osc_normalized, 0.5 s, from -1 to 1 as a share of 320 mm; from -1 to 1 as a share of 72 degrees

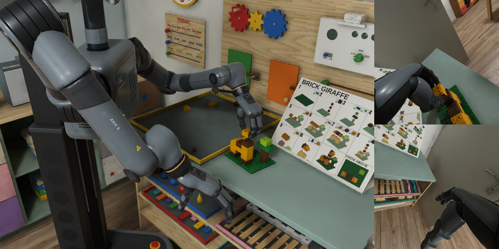R 395 -316 871, 0 0 -100, 100 0 0, 96, tips 17 -13 122, 29 106 123, 6 107 125, -18 107 121. L 522 152 845, 4 0 -100, -66 75 -2, 25, tips 17 -26 123, 25 -68 124, 6 -68 124, -14 -42 56. Base. Camera 438 -987 1464, -11 88 -47, 99 12 -1

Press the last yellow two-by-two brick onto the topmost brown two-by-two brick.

[0.000, 0.000, 0.000, 0.000, 0.000, 0.000, -1.00, 0.000, 0.000, 0.000, 0.000, 0.000, 0.000, 0.000, 0.000, 0.000, 0.000, 0.000, 0.000, 0.002, -0.003, -0.025, -0.001, 0.000, -0.002, 0.78, 0.000, 0.000, 0.000, 0.000, 0.000, 0.000, 0.000, 0.000, 0.000, 0.000, 0.000, 0.000, 0.000, 0.000, 0.000]
